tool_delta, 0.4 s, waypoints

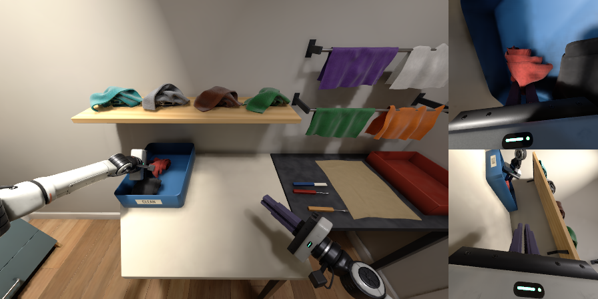R 139 433 284, -63 0 78, 30 -92 24, 7. L -369 546 573, 1 69 72, -1 72 -69, 10. Base. Head 0 38. Camera 577, 0 61 79, 100 0 0

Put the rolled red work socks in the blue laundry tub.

R500500500500500500502 L500494500500500500520
